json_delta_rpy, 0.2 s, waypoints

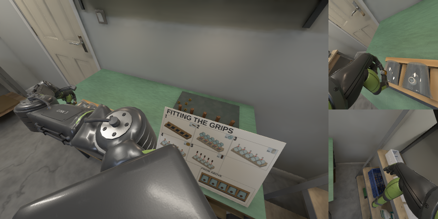R 504 -189 506, 0 0 -100, 100 0 0, 96, tips 15 -12 123, 21 106 124, 4 106 125, -13 107 122, -28 104 102. L -241 822 85, 1 2 -100, -10 -99 -2, 6, tips 18 -32 107, 18 -61 108, 6 -45 62, -10 -43 56, -22 -42 51. Base. Head 66 46. Camera 52 76 616, 28 63 -72, 91 -41 0

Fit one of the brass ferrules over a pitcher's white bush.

{"right": {"position": {"x": -0.1, "y": 0.0, "z": 0.0}}, "left": {"position": {"x": 0.3, "y": 0.4, "z": -0.7}, "grip": 0.05, "thumb": {"thumb_x": 0.0, "thumb_y": 0.0, "thumb_z": -0.5}, "index": {"index_x": 0.0, "index_y": 0.5, "index_z": -0.5}, "middle": {"middle_x": 0.0, "middle_y": 0.0, "middle_z": -0.1}, "ring": {"ring_x": -0.2, "ring_y": -0.3, "ring_z": -0.3}, "little": {"little_x": 0.4, "little_y": 0.0, "little_z": 0.0}}, "base": {"forward": 0.1, "left": 0.0, "turn_left": 0.0}, "head": {"pan": -0.1, "tilt": 0.0}}
